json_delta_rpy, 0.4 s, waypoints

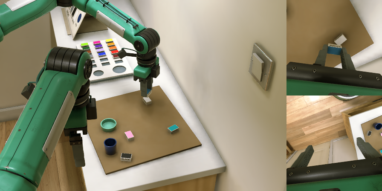R 438 -246 328, 0 0 -100, 0 100 0, 110. L 656 245 80, 0 0 -100, 57 82 0, 33. Camera 505 -909 974, 9 78 -62, 99 -13 -1

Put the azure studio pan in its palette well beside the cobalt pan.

{"right": {"position": {"x": -0.1, "y": 0.6, "z": 0.0}, "rotation": {"roll": -0.1, "pitch": -0.1, "yaw": 0.0}}, "left": {"position": {"x": -62.7, "y": 140.1, "z": -1.1}, "rotation": {"roll": 0.2, "pitch": 0.4, "yaw": -20.6}, "grip": 0.23}}
